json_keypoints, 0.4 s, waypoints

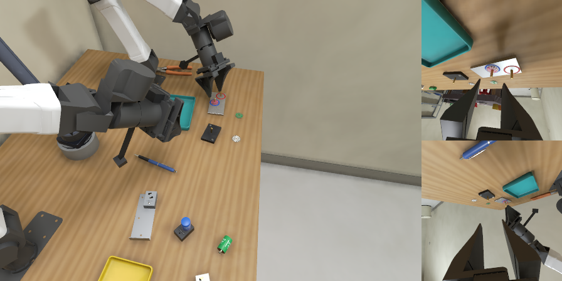R 278 47 136, 32 75 -58, -93 38 -1, 41. L 309 321 52, 52 -29 -80, 48 88 0, 45. Camera 479 -326 597, -16 62 -77, 95 30 4
{"right": {"points": [240.3, -43.0, 205.1, 306.5, 35.9, 136.3, 249.8, 59.1, 135.7]}, "left": {"points": [246.5, 355.4, 148.0, 324.7, 349.2, 51.5, 293.4, 292.3, 51.7]}}

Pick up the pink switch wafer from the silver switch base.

{"right": {"points": [240.1, -43.0, 204.9, 306.5, 35.8, 136.3, 249.8, 59.1, 135.6]}, "left": {"points": [251.0, 352.9, 120.3, 329.4, 346.6, 24.1, 297.5, 289.9, 23.8]}}
